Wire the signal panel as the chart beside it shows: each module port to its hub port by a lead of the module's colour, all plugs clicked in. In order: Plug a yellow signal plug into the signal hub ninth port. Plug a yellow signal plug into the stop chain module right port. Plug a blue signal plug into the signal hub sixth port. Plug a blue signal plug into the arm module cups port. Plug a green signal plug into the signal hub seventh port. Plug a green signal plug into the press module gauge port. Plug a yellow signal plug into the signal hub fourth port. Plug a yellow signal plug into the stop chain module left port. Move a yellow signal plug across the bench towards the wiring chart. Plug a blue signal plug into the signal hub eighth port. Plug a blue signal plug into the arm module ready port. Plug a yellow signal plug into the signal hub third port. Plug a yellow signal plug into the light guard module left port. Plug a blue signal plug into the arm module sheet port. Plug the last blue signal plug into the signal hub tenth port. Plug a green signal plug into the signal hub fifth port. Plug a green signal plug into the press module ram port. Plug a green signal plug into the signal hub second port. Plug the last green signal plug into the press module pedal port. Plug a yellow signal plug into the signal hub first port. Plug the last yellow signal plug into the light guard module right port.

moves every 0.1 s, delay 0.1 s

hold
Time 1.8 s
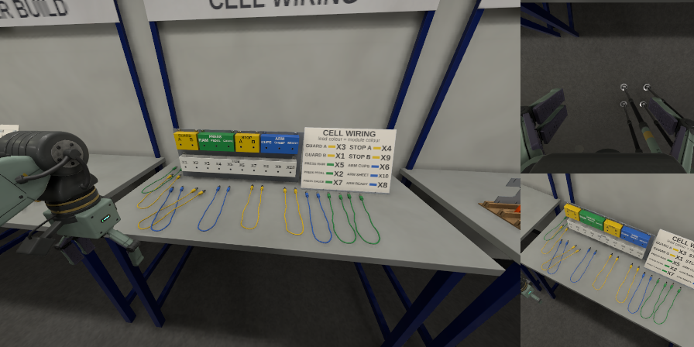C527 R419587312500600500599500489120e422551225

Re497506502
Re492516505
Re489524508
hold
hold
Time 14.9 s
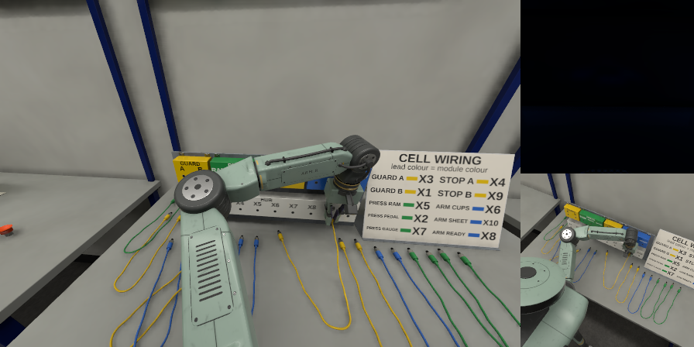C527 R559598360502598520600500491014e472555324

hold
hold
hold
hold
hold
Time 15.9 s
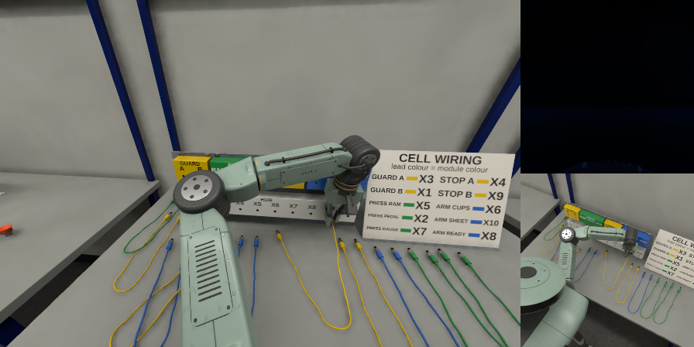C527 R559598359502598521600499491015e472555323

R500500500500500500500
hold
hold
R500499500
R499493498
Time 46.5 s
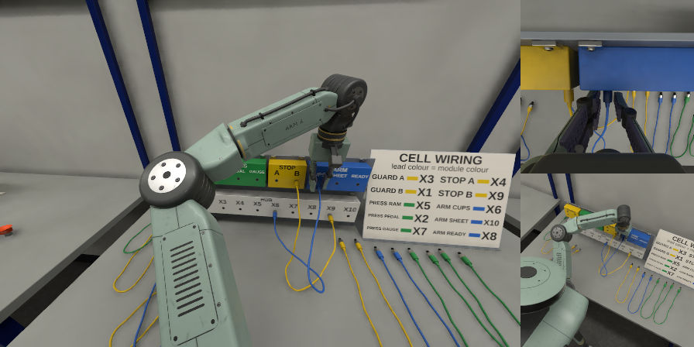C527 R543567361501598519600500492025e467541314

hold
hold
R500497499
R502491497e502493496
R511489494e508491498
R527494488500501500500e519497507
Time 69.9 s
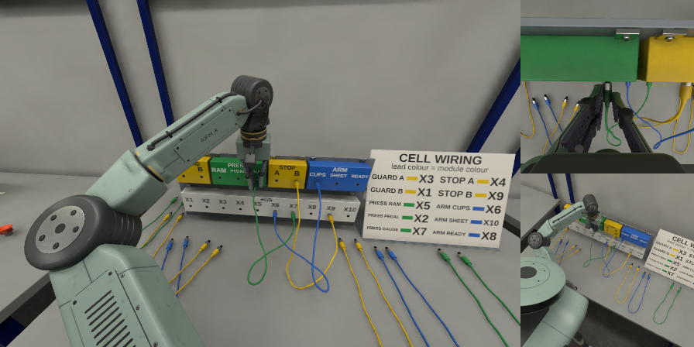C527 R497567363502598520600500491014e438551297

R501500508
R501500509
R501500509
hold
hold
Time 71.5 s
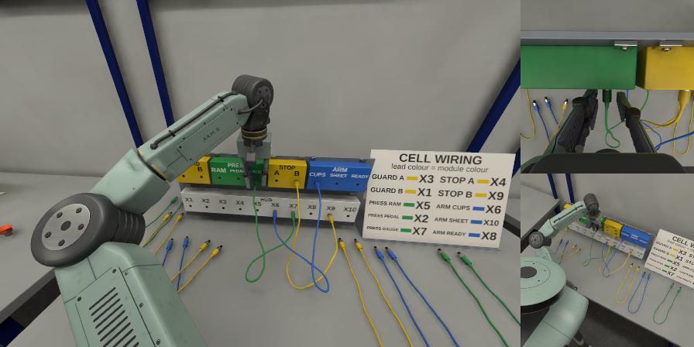C527 R498566365502598520600500491030e440550297

R533491480e511488504
R544495475e515487506
R546498474e516487507
R548501474e519487509
R548502474e520487510
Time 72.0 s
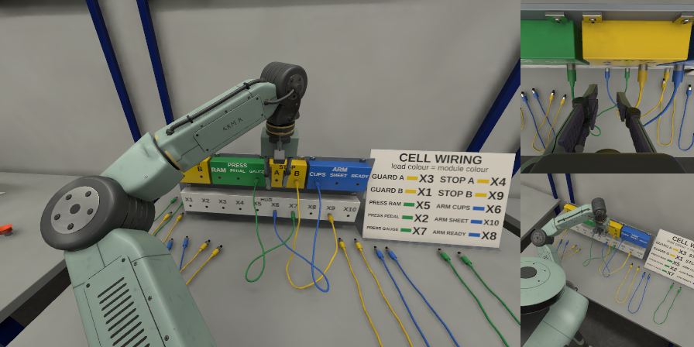C527 R514562355501598521600501491030e446543299

R548503474499500499500e523487511
R547503475e525486510
R548503474e529493517
R547503475500499500500e532499522
R548508477e535500522
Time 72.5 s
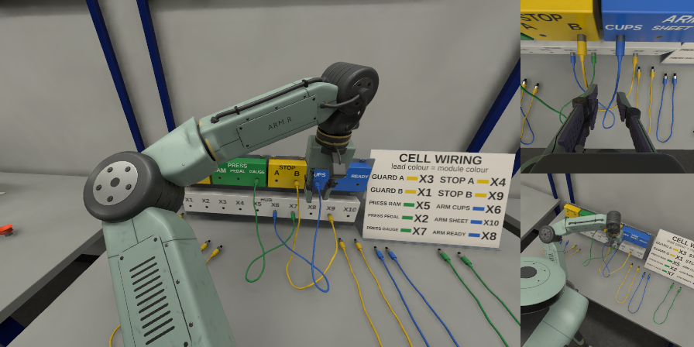C527 R539563341501598520600500492030e458537305

R547514481e537507525
R542524488e532511523
R536534496499500499500
R527543505
R518548513
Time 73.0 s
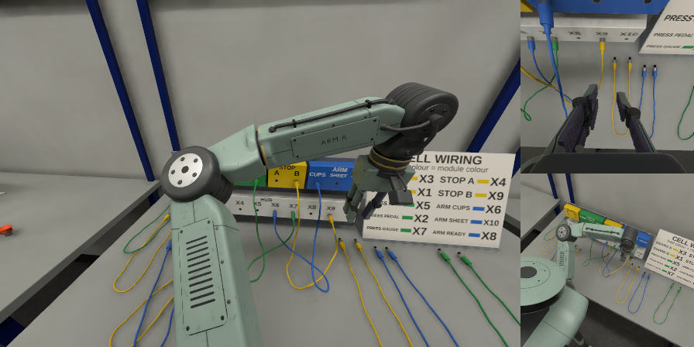C527 R562573333501598520600501493030e476540317

R509550519e501521512
R504549522500499499500e498521510
R501546522e497521509
R501541519e497520508
R500530514
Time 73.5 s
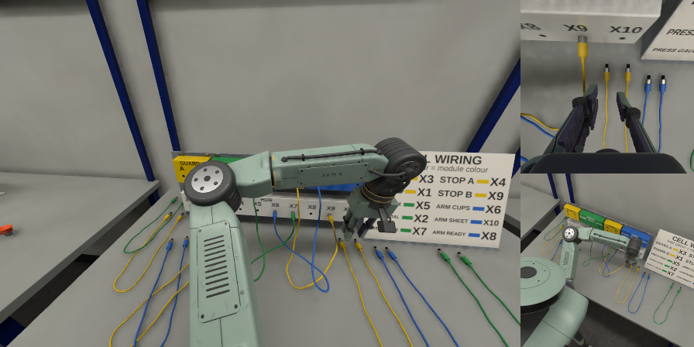C527 R568597342501598519600500494030e478550324

R500519509
R500508504
hold
hold
hold
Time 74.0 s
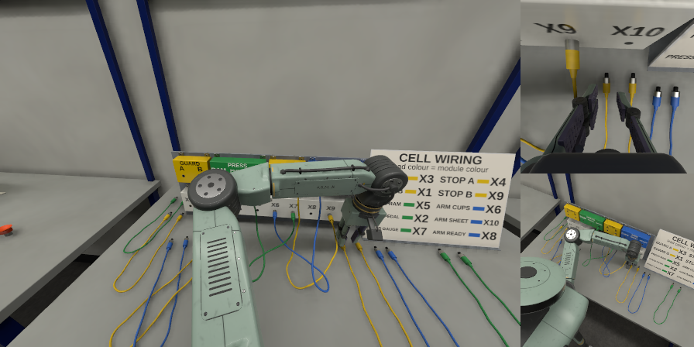C527 R568606346502598520600500493030e477555325

R499507501
R499515502499500500500
R499521503
R500521504
R500516503
R500508501
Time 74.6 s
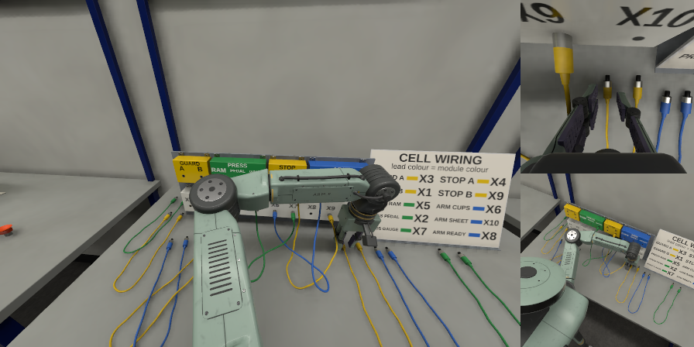C527 R568614347501598519600500494030e477559327

R500504500
hold
hold
R500501500499500500470
hold
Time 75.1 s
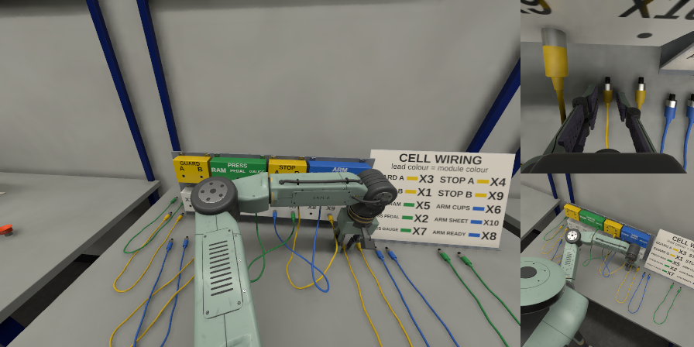C527 R568616348501598519600500493030e477560327

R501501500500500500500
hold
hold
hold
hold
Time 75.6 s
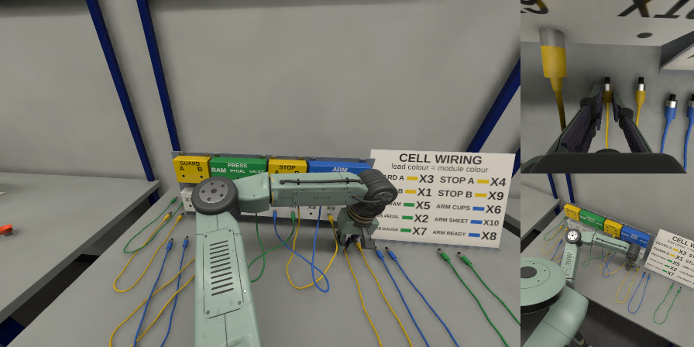C527 R568616348501598518600500493014e477561327

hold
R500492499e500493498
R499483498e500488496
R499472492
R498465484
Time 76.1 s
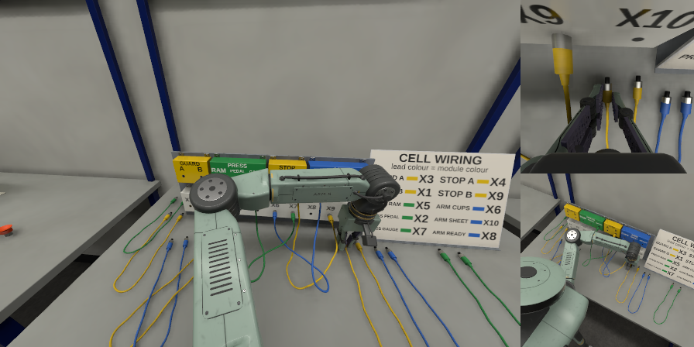C527 R567612347501598518600500494014e477558326

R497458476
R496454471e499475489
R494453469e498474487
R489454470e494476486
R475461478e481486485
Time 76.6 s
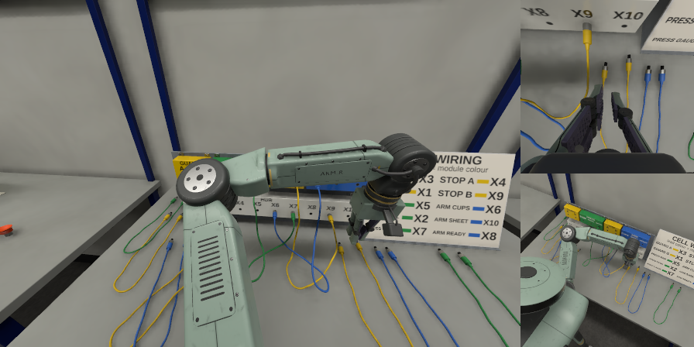C527 R565589334502598519600500493010e476547322

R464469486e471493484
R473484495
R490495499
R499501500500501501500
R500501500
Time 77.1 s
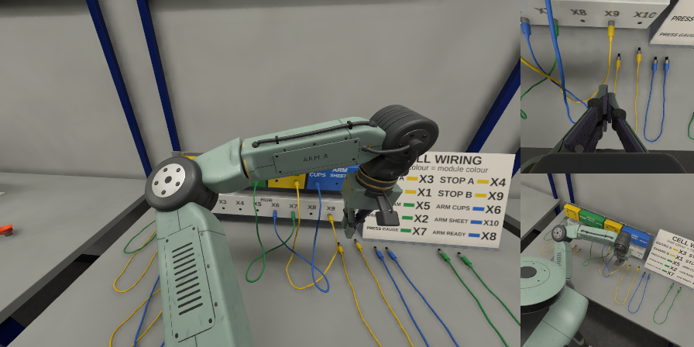C527 R555579329502598519600500493000e467544316

hold
hold
R503506503500501500530
R507513506
R514525510500503500500
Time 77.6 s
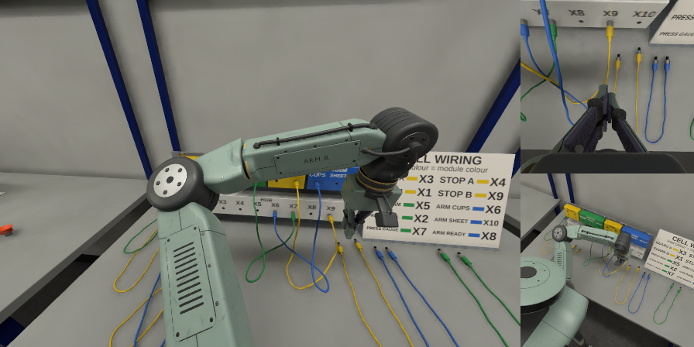C527 R556580329502598519600500492000e467544316

R520536514500504500500
R522542517500505500500
R520543518499505500500e513519514
R515539518500505500500e509518511
R508532516500504499500e504517508
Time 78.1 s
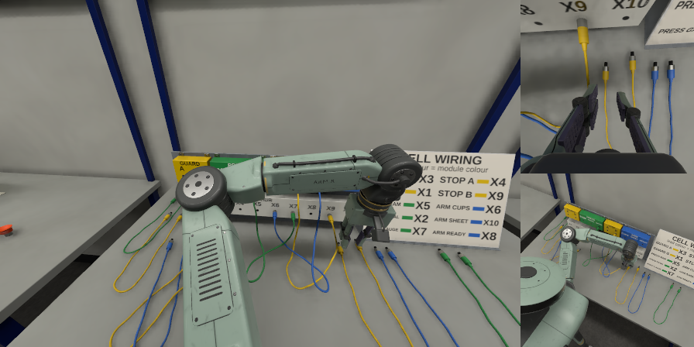C527 R565599337502598518599501484030e474552323

R498519511e495512503
R491508506
R492502502
hold
hold
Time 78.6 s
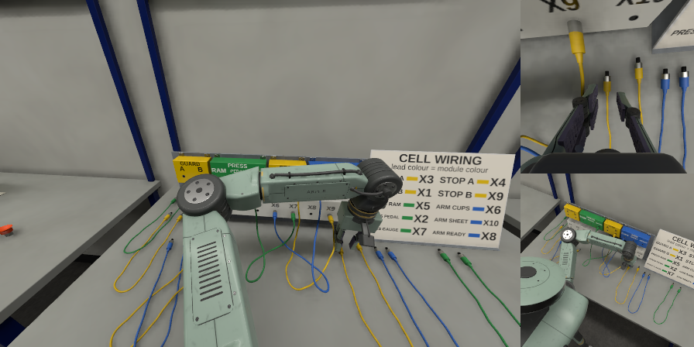C527 R564607341504598518598500482030e472558324

hold
R500507502
R500515504
R501521505500499501500
R501521504
R501516503
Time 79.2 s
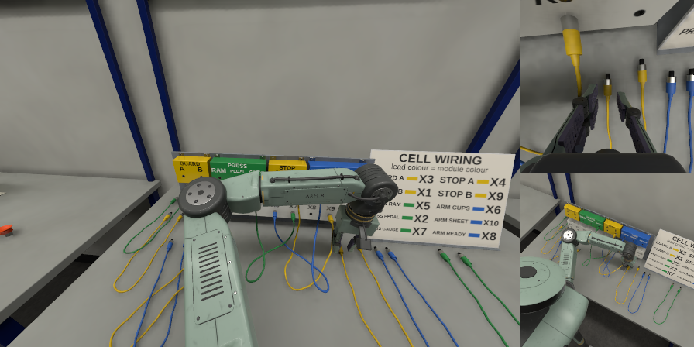C527 R564612342503598518598500482030e472560325

R500509502
hold
R500501500
R500501500501500500470
hold
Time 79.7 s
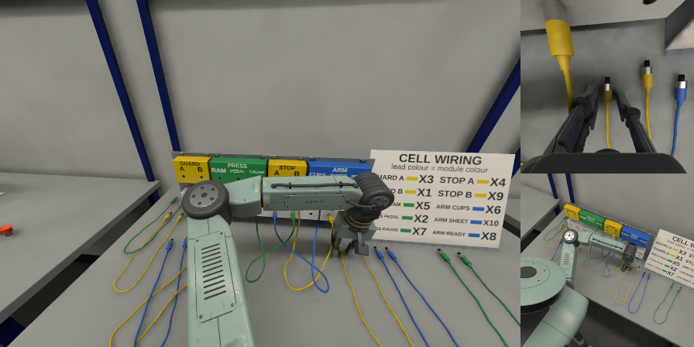C527 R564616343503598518598501483030e473562326

hold
hold
hold
R500500500
hold
